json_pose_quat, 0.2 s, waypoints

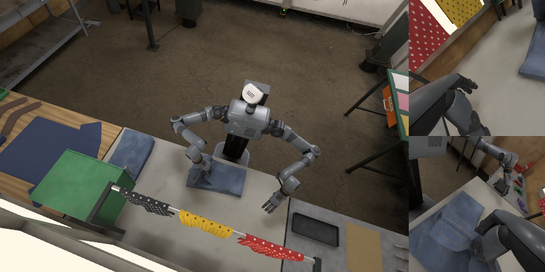R 489 -198 1052, 0 -22 -98, 0 98 -22, 6, tips 17 38 122, 25 60 125, 6 61 124, -13 54 122. L 531 293 939, -1 -1 -100, -90 43 1, 96, tips 17 13 122, 29 -106 123, 6 -107 125, -18 -108 121. Base. Camera 983 -88 2290, -50 -12 -86, -30 95 5
{"right": {"position": [0.489, -0.198, 1.052], "rotation": [0.001, 0.001, -0.994, 0.109], "gripper": 0.006, "thumb": [0.017, 0.038, 0.122], "index": [0.025, 0.060, 0.125], "middle": [0.006, 0.061, 0.124], "ring": [-0.013, 0.054, 0.122]}, "left": {"position": [0.531, 0.293, 0.939], "rotation": [0.008, 0.533, -0.846, 0.000], "gripper": 0.096, "thumb": [0.017, 0.013, 0.122], "index": [0.029, -0.106, 0.123], "middle": [0.006, -0.107, 0.125], "ring": [-0.018, -0.108, 0.121]}, "base": [0.000, 0.000, 0.000]}

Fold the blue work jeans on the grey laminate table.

{"right": {"position": [0.489, -0.165, 1.046], "rotation": [-0.002, 0.000, -0.992, 0.128], "gripper": 0.000, "thumb": [0.022, 0.074, 0.102], "index": [0.023, 0.034, 0.113], "middle": [0.006, 0.050, 0.119], "ring": [-0.013, 0.054, 0.121]}, "left": {"index": [0.029, -0.106, 0.124], "ring": [-0.018, -0.107, 0.121]}}
